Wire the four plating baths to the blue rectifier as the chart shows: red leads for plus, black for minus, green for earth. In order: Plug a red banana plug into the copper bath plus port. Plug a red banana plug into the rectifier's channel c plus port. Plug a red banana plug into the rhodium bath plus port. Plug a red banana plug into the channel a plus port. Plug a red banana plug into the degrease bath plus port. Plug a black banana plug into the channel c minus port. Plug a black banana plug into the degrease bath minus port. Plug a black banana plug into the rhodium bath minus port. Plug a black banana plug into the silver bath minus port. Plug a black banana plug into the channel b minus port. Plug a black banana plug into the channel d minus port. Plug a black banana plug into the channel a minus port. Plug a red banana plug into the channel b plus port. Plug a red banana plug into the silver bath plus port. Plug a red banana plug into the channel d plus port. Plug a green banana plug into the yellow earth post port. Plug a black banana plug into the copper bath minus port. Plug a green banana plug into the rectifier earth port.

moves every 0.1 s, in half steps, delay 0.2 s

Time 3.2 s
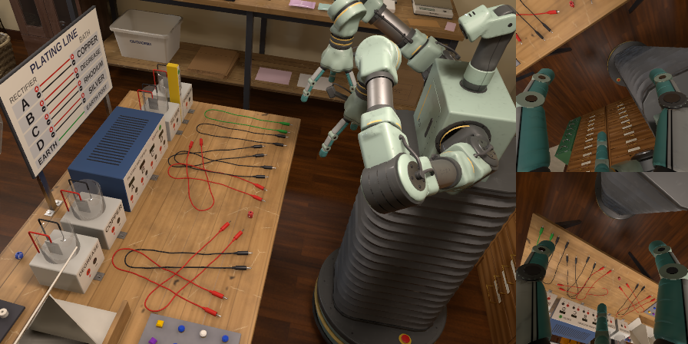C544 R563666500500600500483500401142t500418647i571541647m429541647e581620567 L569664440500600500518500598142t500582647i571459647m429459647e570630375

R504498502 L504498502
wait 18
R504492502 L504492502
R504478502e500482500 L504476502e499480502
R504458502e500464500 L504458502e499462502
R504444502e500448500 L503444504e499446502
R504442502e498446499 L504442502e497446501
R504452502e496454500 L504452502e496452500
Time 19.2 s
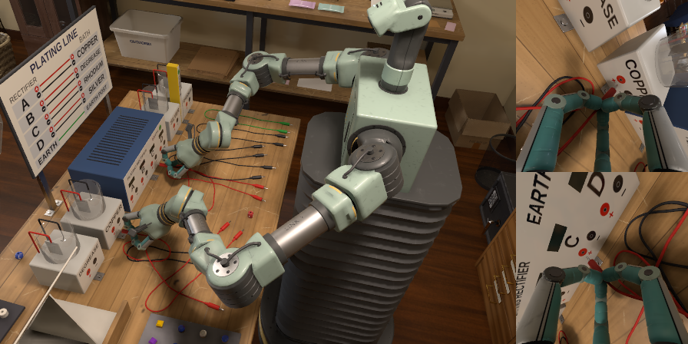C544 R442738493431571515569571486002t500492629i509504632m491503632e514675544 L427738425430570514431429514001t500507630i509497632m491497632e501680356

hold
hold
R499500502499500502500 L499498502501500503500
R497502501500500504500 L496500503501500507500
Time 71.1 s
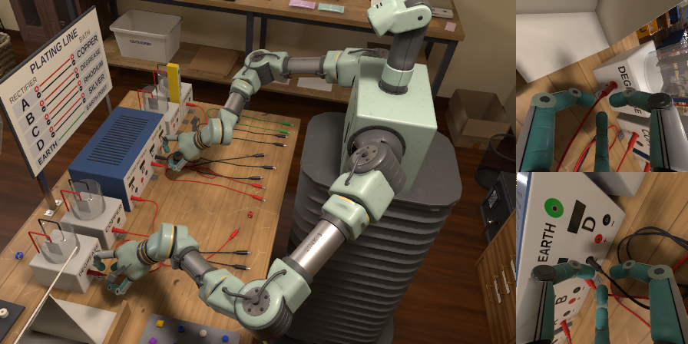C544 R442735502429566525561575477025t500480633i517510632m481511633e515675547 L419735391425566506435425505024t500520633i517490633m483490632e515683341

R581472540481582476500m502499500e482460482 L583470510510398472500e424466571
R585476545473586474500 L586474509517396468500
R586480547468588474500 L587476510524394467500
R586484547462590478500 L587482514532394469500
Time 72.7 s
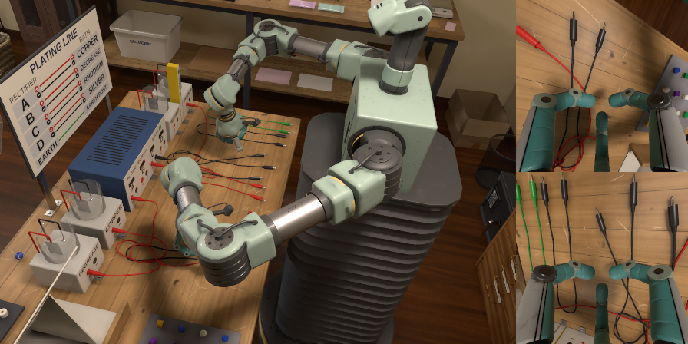C544 R497734521525594525435535433023t500480633i517510632m483510633e520656562 L480733407524594477566467433023t500519633i517490633m483490632e495663358

R540524505514562473500 L557524539490414468500e504536505
R531522505508550480500 L544522528495430475500e511536492
R525520504505538487500 L534522518498446483500e515532485
R519516503501526494500 L522518509500464491500
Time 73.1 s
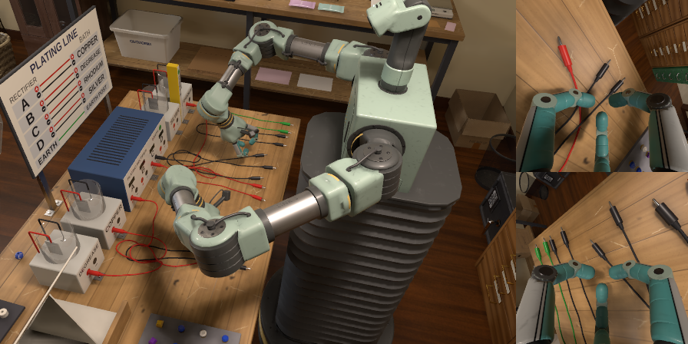C544 R506738521550584519421554470023t500480633i517510632m483510633e517656558 L492737416551585489583447481023t500519633i517490633m483490632e493665363

R512510504 L513512505
R506506501 L507506504
R504502502
hold
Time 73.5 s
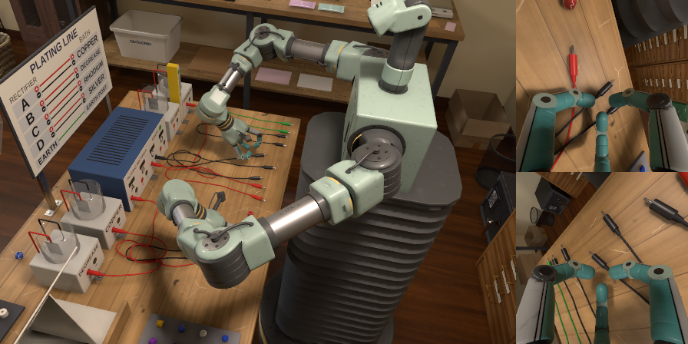C544 R510741521558581511421559485023t500480633i517510632m483510633e518659559 L497741418559581502581441502023t500519633i517490633m483490632e496669360

hold
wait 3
L501498498
hold
hold
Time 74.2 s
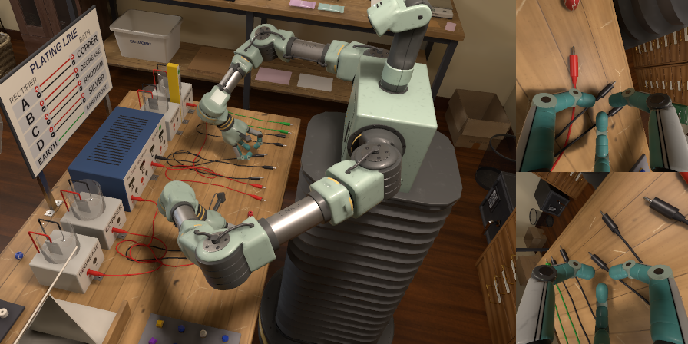C544 R510742521558581511420559486023t500480633i517510632m483510633e518659559 L497741418559581503581441502023t500519633i517490633m483490632e496670359

hold
R512514502500498500500 L514514498497502501500
R521528502 L523528499
R526536502 L528534499497502501500
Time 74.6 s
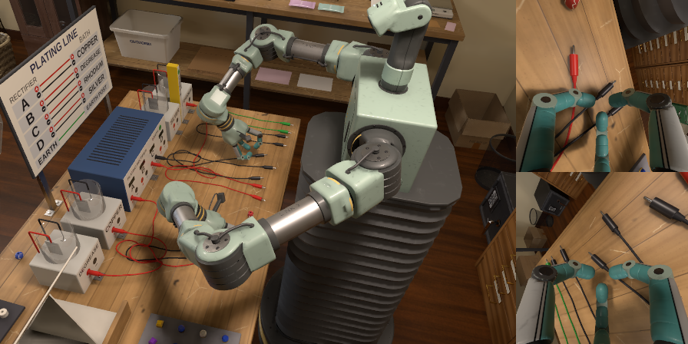C544 R510742521558581511420559486023t500480633i517510632m483510633e518659559 L497741418559581503581441502023t500519633i517490633m483490632e496670359

R521530502t500504500i496498500m504498500 L522528500t500496500i496502500m503502500
R514518503t500505500 L515518501t500495500i496503500m504502500
R510510503t500505500i496498500m505497500 L509510500t500495500i496503500m504502500
R506506501t500504500i496498500m504498500 L507508499t500496500i496502500m504502500
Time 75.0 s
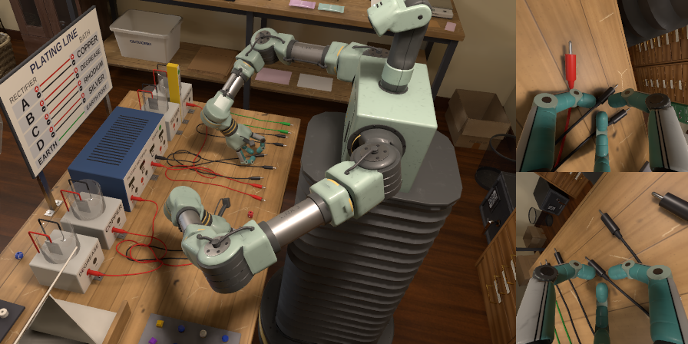C544 R513747522558581511421559485019t500482633i515509633m485509633e519663560 L500747418559581501581441502019t500517633i515491633m484491632e497673359

Rt500504500i496498500m504498500 Lt500496500i495502500m504502500
R505506503t500504500i496499501m505498500 L507508499t500495500m504502500
Rt500499500i496499501m502500500 Lt500495500i495501500m505502500
R504508502t500499500i495498500m500501500 Lt500501500i499499500
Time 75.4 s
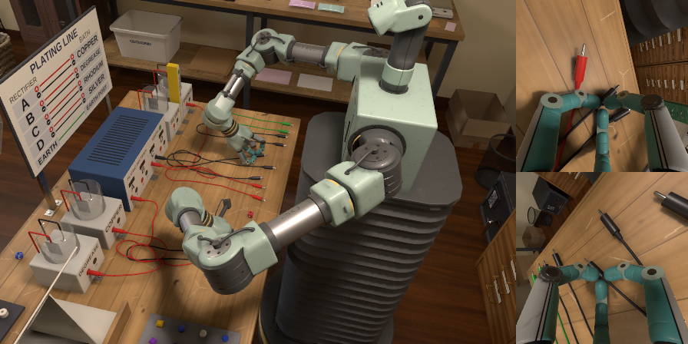C544 R513748521558581511420559485009t500487633i511505632m489505633e520664560 L500747418558581501581442502009t500512633i511495633m487494632e497673359

Rt500501499i498500498m502500498 L505510498m505502500
Rt500505497i495499496m506498496 Lt500499499i497501498m502500499
Rt500505498m506499498 Lt500495498i493502496m505501496
Rm506499498
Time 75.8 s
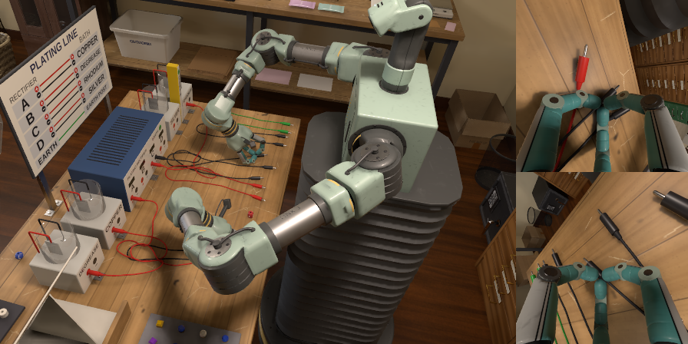C544 R513748521558581511420559485008t500486632i509504632m489504632e520664560 L500748418558581501581442502006t500512632i511496633m491496633e497674359

hold
Li493503496m506502496
hold
R505502503 L505502498498502499500t500496499i492503495m507502495
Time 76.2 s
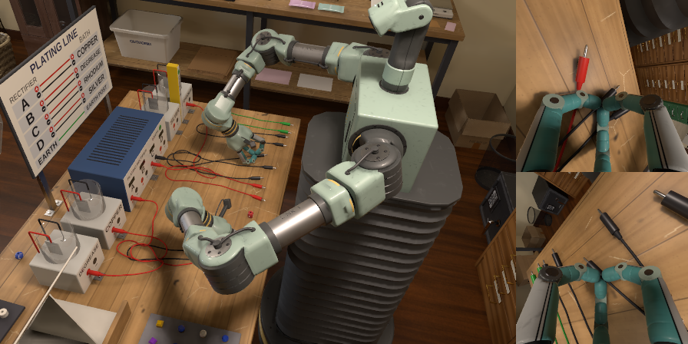C544 R513748522557581511420559485006t500488631i510504632m490504632e519664560 L500748418558581501581442502005t500510631i510495633m490496633e497674359

R505494503500498500500 L504492497498504499500t500496499i491504494m508503495
R503482508499490502500 L501480494499516502500t500496499i490504493m509503494
R500470513498480504500t500501500i494499496m506499496e500484504 L495468493500530504500
R494458524497466510500t500501500i493498495m507498495e506476514 L484456487502548513500t500496498i490504493m509504493
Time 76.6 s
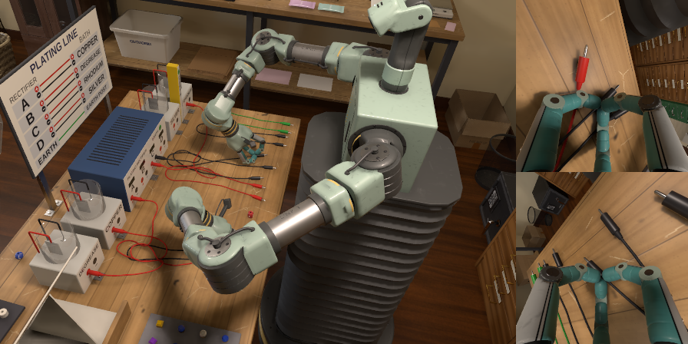C544 R513748522558581511420559485006t500489631i510504632m490504633e520664560 L500747418558581501581442501003t500508630i510495633m490496633e497673359

R491454534493454517500m507498495 L474452482503564520500
R486452549490442524500i493497495 L462452473508578529500
R479454561483432527500t500503499i493497496m507497496 L451454465512588533500
R474456576480424530500 L441456458517596532500
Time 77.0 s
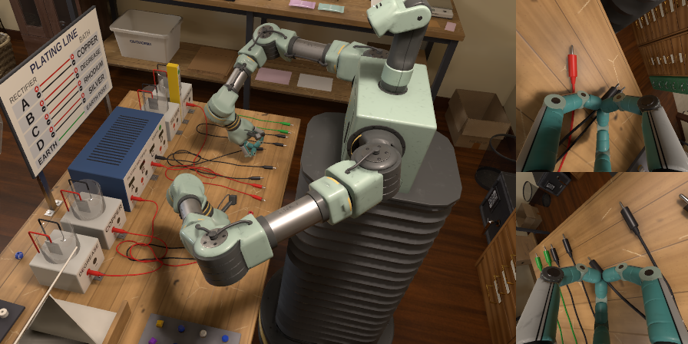C544 R512742526549585520422553467004t500490631i509504632m491504632e521660563 L497741415550586487583448477001t500506630i509496633m491496632e495669361

R468458587477418526500 L432458453519600528500e519496467
R463460596478414520500t500503499m508497495 L427462450518604521500
R459464600484410514500 L422468450514606512500
R456470601492408507500t500502499i492496494m508497494 L417472452506606505500
